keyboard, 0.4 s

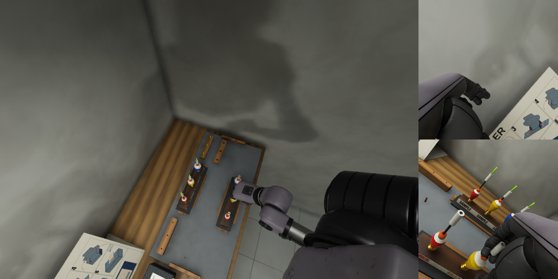R 130 828 185, 4 100 8, -90 0 43, 24, tips 16 27 124, 22 67 125, 5 66 125, -11 40 66, -27 38 60. L -434 592 -174, 0 100 0, 81 0 -58, 96, tips 15 12 123, 26 -105 124, 5 -106 125, -16 -106 122, -40 -102 103. Base. Head -54 60. Camera 987, 0 87 50, 100 0 0

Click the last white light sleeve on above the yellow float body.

R> a3 r1 w1
